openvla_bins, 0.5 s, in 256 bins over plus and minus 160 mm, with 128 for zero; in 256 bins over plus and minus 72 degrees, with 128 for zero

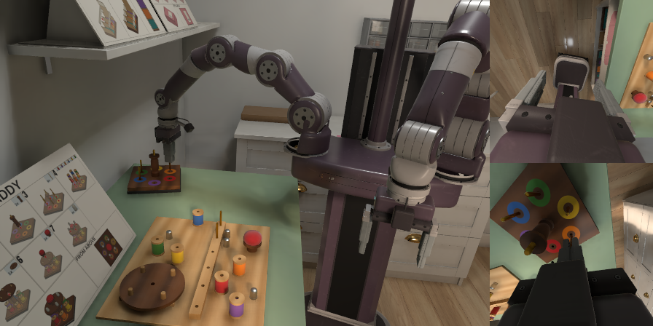R -270 -17 1287, -4 91 40, 27 -38 88, 5. L 280 170 686, -4 91 41, -93 -18 31, 94. Base. Camera 1377, 4 -91 -41

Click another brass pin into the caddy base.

127 135 131 128 128 128 0 128 128 128 128 128 128 255 128 128 128
